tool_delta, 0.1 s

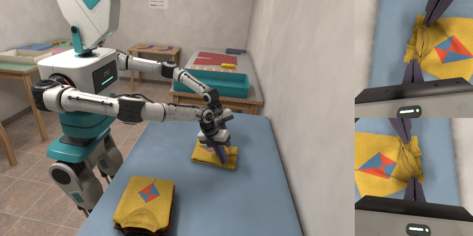R 231 657 802, 44 90 3, 75 -35 -56, 3. L 271 656 934, 38 90 -21, -92 35 -20, 2. Base. Camera 691, 1 49 87, 100 -3 0

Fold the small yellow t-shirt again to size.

R500500503500500500497 L500500503500500500498 B500500500
